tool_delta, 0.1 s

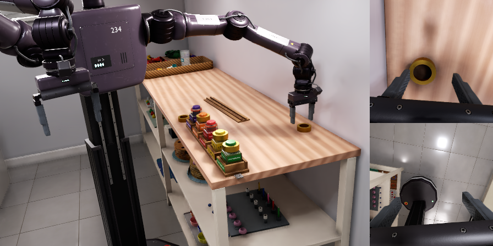R -291 278 778, 0 100 0, -87 0 -50, 110. L 440 581 1409, -1 100 0, -96 -1 -29, 76. Base. Camera 639, -4 36 93, 100 10 0

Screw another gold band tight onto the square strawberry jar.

R501500501500500500500 L493481507501500500500 B500500500
